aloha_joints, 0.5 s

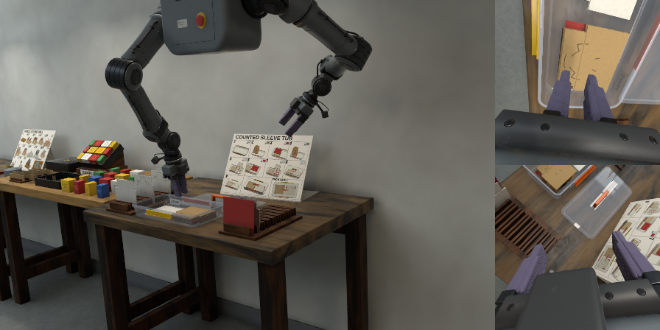R joints 55 15 -76 74 -70 8 -12, 390 71 1141, -39 56 -74, 53 79 32, 94. L joints -57 -11 21 107 -18 -38 -90, 38 311 925, 18 2 -98, 97 13 18, 22. Torso joints 748. Base. Camera -1108 -1337 1398, 66 73 -19, 73 -68 -6
[-0.998, -0.198, 0.368, 1.863, -0.311, -0.659, -1.565, 0.24, 0.962, 0.261, -1.335, 1.299, -1.229, 0.138, -0.217, 1.00, 0.748, 0.000, 0.000, 0.000]

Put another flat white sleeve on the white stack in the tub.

[-0.990, -0.123, -0.300, 2.004, 0.548, -0.911, -1.835, 0.24, 0.963, 0.263, -1.334, 1.303, -1.230, 0.137, -0.215, 1.00, 0.747, 0.000, 0.000, 0.000]
